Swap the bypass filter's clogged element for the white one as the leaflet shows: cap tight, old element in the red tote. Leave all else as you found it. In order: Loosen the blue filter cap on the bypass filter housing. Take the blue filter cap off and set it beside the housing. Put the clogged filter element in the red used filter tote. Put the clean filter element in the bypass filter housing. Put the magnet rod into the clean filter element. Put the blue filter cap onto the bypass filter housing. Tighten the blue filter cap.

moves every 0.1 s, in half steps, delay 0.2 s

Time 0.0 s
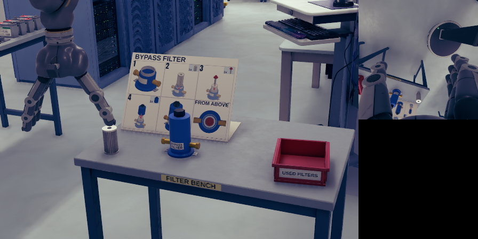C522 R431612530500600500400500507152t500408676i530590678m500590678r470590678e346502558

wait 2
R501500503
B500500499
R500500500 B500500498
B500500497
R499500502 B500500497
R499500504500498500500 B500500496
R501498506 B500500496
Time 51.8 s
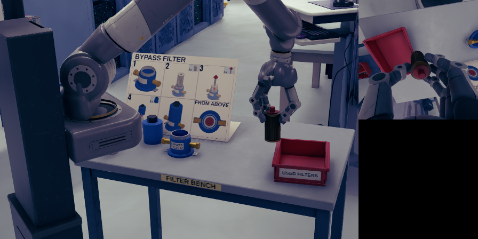C522 R572654625494600503421493560043t500470675i530523677m500537679r470523676e515534563

R571514473499512497500
R545522482499510497500
R520524492
R507514497498502499500
hold
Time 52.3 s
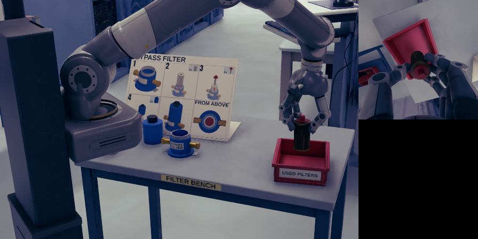C522 R588659619495600504427493568043t500470675i530523677m500537679r470523676e522544563

hold
R498500499501500498500
Rt500508498m500485496
R500498500
hold
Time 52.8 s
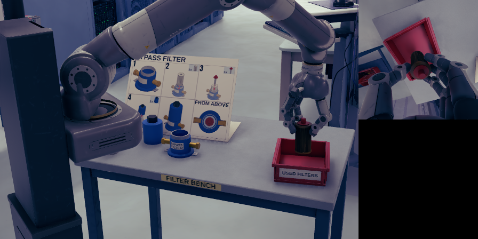C522 R588660618495600504427494568043t500470675i530523677m500537679r470523676e522544563

hold
hold
R498508496503500502500
R497518493505500503500
R498524492505500503500
R498526496505500503500
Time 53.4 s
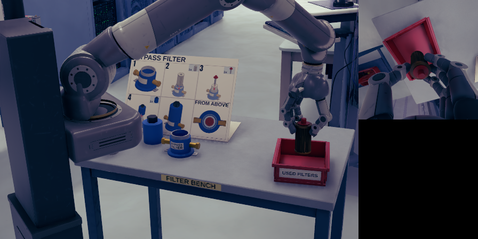C522 R588661618494600505427492568043t500470675i530523677m500536679r470523676e523545561

R498536499
R500546500
R500542500
R500528500
R498516499
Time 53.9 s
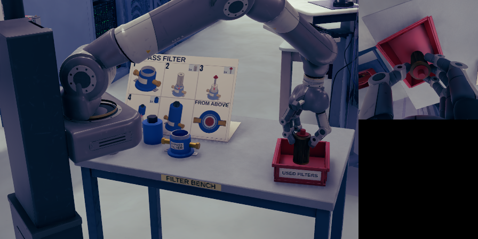C522 R588671617492599508428489568043t500470675i530523677m500536679r470523676e526551561

R500506500
R500500500
hold
hold
Rt500507499m500489498
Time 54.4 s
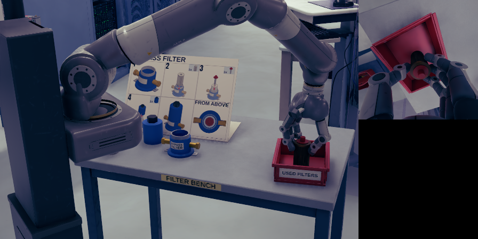C522 R588674617493599508428489568043t500470675i530523677m500536679r470523676e527553561

Rt500502499m500496499
R500498500t500499500i500501500m500501500r500501500
R500494500t500498500i500502500m500502500r500502500
R499476502t500497500i500504500m500503500r500504500
R494456501t500496500i500505500m500504500r500505500
R482434505t500488500i500516501m500511499r500516501
R465422510t500488500i500517501m500509499r500517501
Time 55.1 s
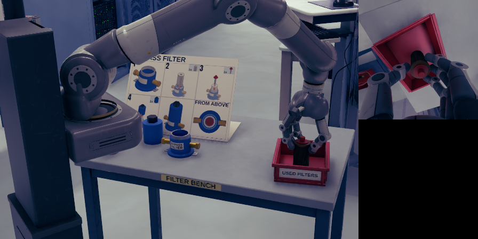C522 R588671617493599508428489568049t500467676i530525677m500539679r470526676e525549560

R438434517t500490500i500514501m500504499e461440491
R414458524m500498500r500507501e460442492
R400484527499500502500e460448502
R396500529m500497500e463456509
R396506529497500501500i500501500e466462511
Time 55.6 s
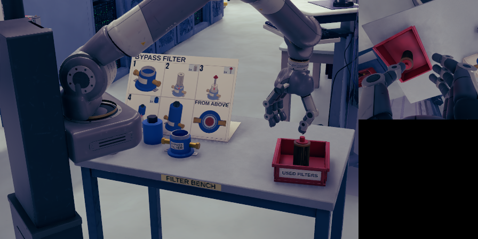C522 R572655622493599508428490568068t500455676i530543678m500546678r470543678e514533559

R396504529m500499500e468464515
R396506529
R396506529
R396506529
R396506529
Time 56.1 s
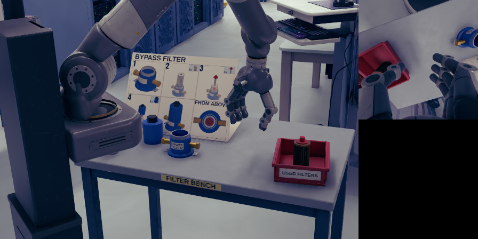C522 R543657630494600507428491569067t500454676i530544678m500544678r470544678e504522564

R396506529500500500500
R396504529
R396504529
R396506529499500502500
R396506529497500501500
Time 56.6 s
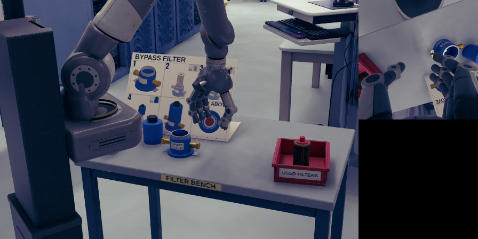C522 R517658638494600506428491569067t500454676i530544678m500544678r470544678e496516571

R396506529
R396506529
R397506528
R396506529
R396504529500498500500
